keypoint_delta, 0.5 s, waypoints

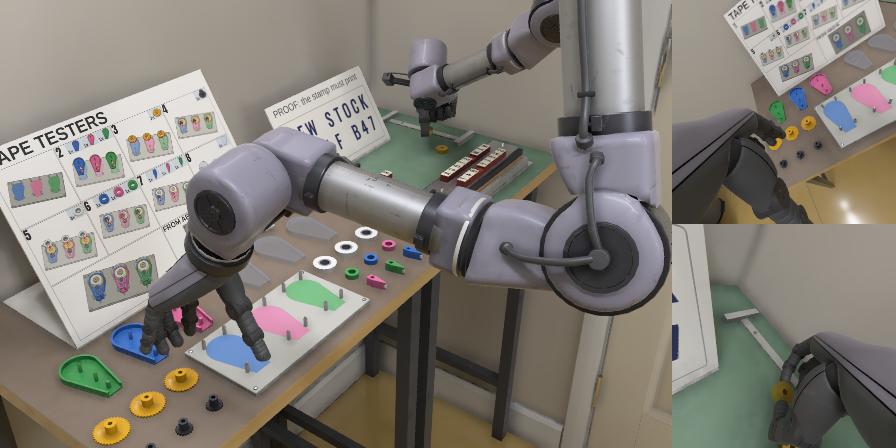R 184 683 1529, 0 100 0, 31 0 95, 11, tips 16 27 108, 22 62 109, 5 44 71, -11 40 62, -27 38 56. L -140 541 662, 18 98 -8, 83 -19 -53, 96, tips 15 12 123, 26 -105 124, 5 -106 125, -16 -106 122, -40 -102 103. Base. Camera 708, -1 51 86, 100 2 0

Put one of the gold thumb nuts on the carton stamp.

R469437429513499509489499489t501505498i500496498m500500494r500501494l500501497 L501501500499500500498499500 B500500500
